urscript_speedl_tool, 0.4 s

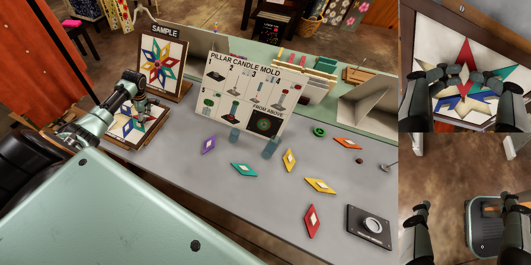R 181 923 -374, -45 78 -43, -84 -22 50, 126, tips 0 -75 146, 12 74 147, -12 74 147. L -264 678 566, -7 100 5, -8 5 -100, 12, tips 0 16 129, 12 -13 130, -12 -12 130. Base. Head 32 55. Camera 1553, 0 82 57, 100 0 0

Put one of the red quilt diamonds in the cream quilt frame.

speedl(in_tool([0.000, 0.000, 0.000, 0.00, 0.00, 0.00]), a=5) # right
rq_move(0) # right
set_thumb([0.000, 0.000, 0.000]) # right
set_index([0.000, 0.000, 0.000]) # right
set_middle([0.000, 0.000, 0.000]) # right
speedl(in_tool([0.001, 0.001, 0.012, -0.02, 0.14, -0.01]), a=5) # left
rq_move(255) # left
set_thumb([0.000, 0.002, 0.003]) # left
set_index([0.000, 0.003, -0.001]) # left
set_middle([0.000, 0.000, 0.000]) # left
set_base([0.000, 0.000, 0.000])
set_head([0.00, 0.00])
